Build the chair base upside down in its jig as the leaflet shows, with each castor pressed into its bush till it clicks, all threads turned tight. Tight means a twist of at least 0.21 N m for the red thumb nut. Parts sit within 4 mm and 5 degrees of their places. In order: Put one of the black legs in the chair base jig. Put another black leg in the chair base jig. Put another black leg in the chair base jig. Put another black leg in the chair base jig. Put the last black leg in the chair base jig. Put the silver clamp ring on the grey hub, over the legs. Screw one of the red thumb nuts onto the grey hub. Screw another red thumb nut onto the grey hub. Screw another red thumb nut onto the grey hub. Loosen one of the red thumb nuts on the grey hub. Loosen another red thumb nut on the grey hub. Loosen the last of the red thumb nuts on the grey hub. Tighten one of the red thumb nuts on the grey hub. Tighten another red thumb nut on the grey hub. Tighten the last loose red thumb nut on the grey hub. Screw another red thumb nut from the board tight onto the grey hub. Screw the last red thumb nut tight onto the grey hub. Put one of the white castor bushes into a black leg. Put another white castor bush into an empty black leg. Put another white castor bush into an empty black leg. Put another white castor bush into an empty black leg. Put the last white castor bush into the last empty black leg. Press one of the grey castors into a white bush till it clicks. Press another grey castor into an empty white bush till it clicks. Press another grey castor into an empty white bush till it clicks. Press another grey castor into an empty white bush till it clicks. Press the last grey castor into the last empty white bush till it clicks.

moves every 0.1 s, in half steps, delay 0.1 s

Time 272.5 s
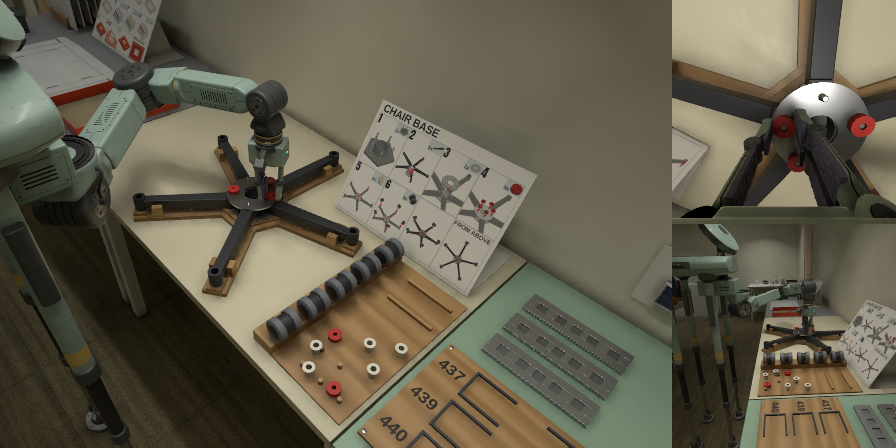C540 R467686498500600500402500520026e386639536

R500498498500616500500e502492498
R500498498500618500500
R500498498500616500500
R500498498500618500500
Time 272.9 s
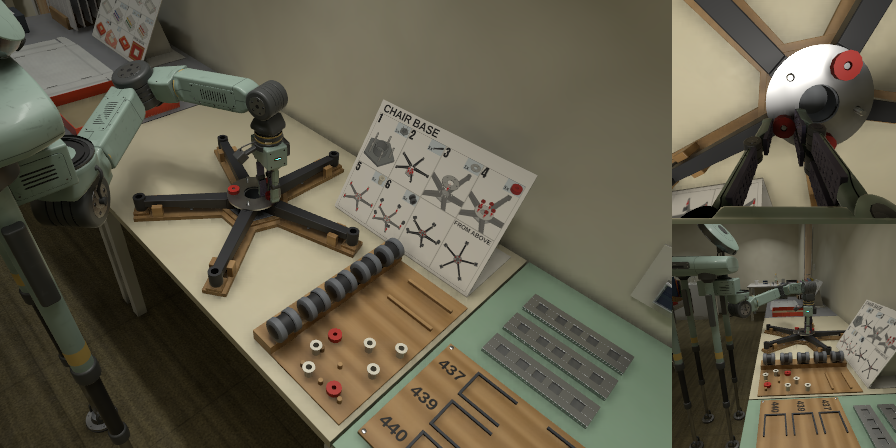C540 R467686498500600500446500584026e386639536

R500498498500612500500
R500498498500570500500
R500498498500528500500
hold
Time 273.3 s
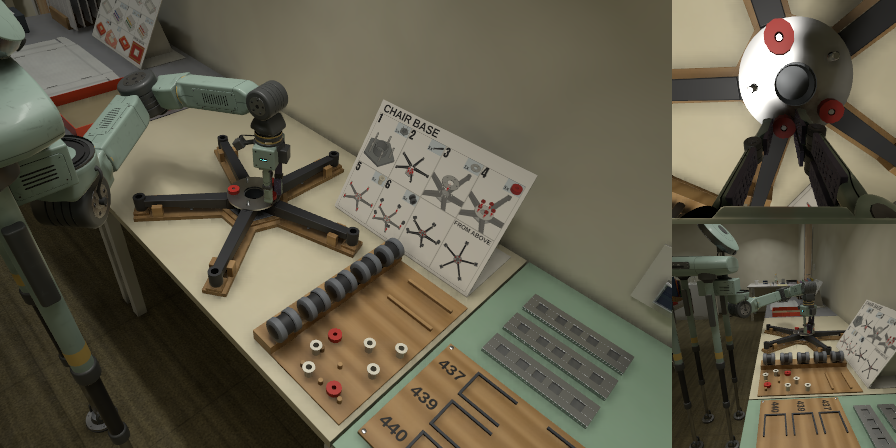C540 R467686498500600500525500597026e388644536

hold
R500498498500452500510
R500498498500406500508
R498498498500384500500
